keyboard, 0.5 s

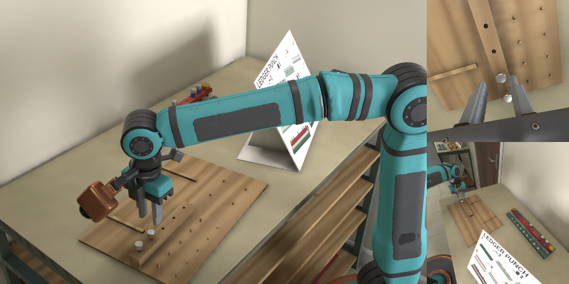R -146 779 869, 0 100 1, 82 0 -58, 32. Base. Camera 878, 0 55 83, 100 0 0

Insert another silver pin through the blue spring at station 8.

> d1 f7 s3
